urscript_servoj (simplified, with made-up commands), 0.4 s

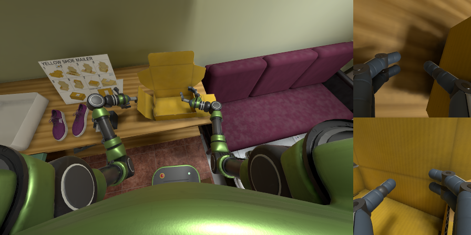R joints 9 5 84 88 -79 -2, 663 -111 105, 87 50 -2, 50 -87 3, 52, tips 0 -35 145, 12 34 146, -12 34 146. L joints 20 8 111 59 -94 96, 588 257 109, 42 -19 -89, 23 -93 30, 36, tips 0 27 145, 12 -26 147, -12 -26 147. Torso joints 588. Base. Camera 119 -4 776, 45 -4 -89, -8 -100 0
right: servoj([0.1533, 0.0956, 1.4593, 1.5408, -1.3741, -0.0369])
right: rq_move(150)
right: set_thumb([0.000, -0.035, 0.145])
right: set_index([0.012, 0.034, 0.146])
right: set_middle([-0.012, 0.034, 0.146])
left: servoj([0.3560, 0.1344, 1.9297, 1.0305, -1.6357, 1.6789])
left: rq_move(181)
left: set_thumb([0.000, 0.027, 0.145])
left: set_index([0.012, -0.026, 0.147])
left: set_middle([-0.012, -0.026, 0.147])
set_torso([0.588])
set_base([0.000, 0.000, 0.0000])

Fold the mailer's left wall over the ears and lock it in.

right: servoj([0.1548, 0.1033, 1.4088, 1.5792, -1.3839, -0.0735])
right: rq_move(149)
right: set_index([0.012, 0.034, 0.147])
right: set_middle([-0.012, 0.034, 0.147])
left: servoj([0.1701, 0.1678, 1.9698, 0.9915, -1.6294, 1.7976])
set_base([0.000, 0.000, 0.0001])
